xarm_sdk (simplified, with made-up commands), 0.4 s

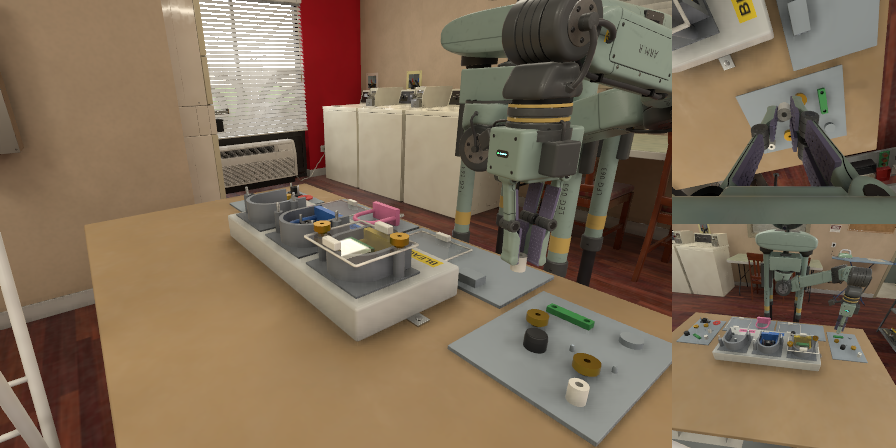R 631 293 111, 0 1 -100, -94 35 0, 15. Base. Camera 1073 501 309, -56 -75 -34, -79 61 -3
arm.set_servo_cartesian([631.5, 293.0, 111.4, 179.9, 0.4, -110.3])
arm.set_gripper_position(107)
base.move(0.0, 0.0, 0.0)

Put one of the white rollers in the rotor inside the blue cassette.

arm.set_servo_cartesian([654.7, 206.2, 151.4, 179.9, 0.0, -110.4])
arm.set_gripper_position(66)
